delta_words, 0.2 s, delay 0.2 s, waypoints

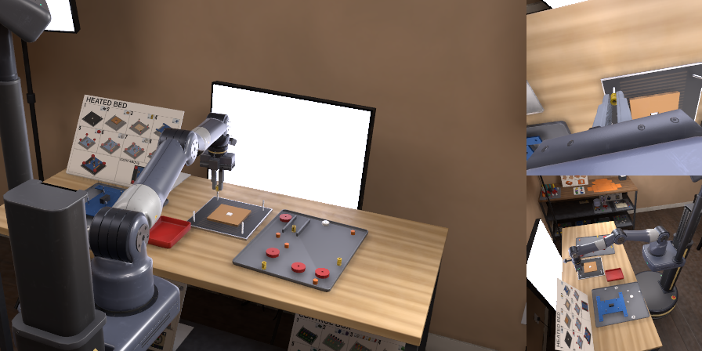R -125 913 1897, 0 100 -1, 96 0 -26, 11. Base. Camera 976, 1 42 91, 100 -3 0

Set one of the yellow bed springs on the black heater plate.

R down 11 cw 1 close 11 B501500500
